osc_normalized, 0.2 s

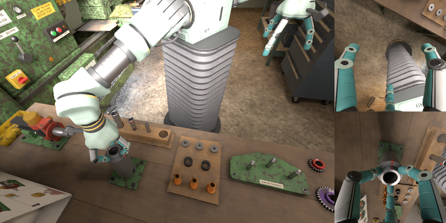R 326 -702 186, -1 0 -100, -27 96 1, 42, tips 0 -29 146, 26 14 146, -24 14 146. L 449 -59 359, 0 0 -100, 0 -100 0, 142, tips 0 82 147, 71 -41 147, -71 -41 147. Base. Camera 647 -687 641, -56 36 -75, 61 78 -8

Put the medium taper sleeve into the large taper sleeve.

[-0.001, -0.002, 0.045, 0.000, 0.000, 0.000, 0.33, 0.000, -0.027, 0.000, 0.023, 0.014, 0.001, -0.025, 0.013, 0.001, 0.001, -0.002, -0.001, 0.000, 0.000, 0.000, -1.00, 0.000, 0.000, 0.000, 0.000, 0.000, 0.000, 0.000, 0.000, 0.000, 0.000, 0.000, 0.000]
